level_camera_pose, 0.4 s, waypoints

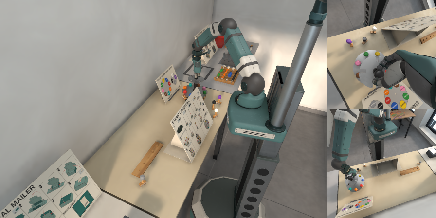R 256 886 1600, 4 80 60, -6 60 -80, 28, tips 16 24 125, 24 66 125, 6 68 125. Base. Camera 1139, 0 61 79, 100 -1 0
R564721650504580560494560420028t500500500i500500500m500500500 B500500500

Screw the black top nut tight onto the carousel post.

R564722650489580559515560422012t500507498i500497500m500497499
